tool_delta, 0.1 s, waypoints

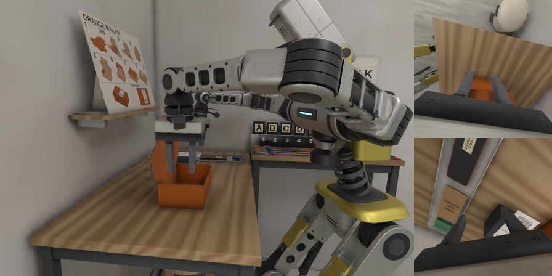R -48 234 1199, -14 99 2, 56 10 -82, 77. L -61 187 612, 1 100 9, -99 0 14, 40. Base. Camera 349, 0 18 98, 100 -1 0

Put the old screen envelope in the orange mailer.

R499464515499505525504 L500500501 B500500500
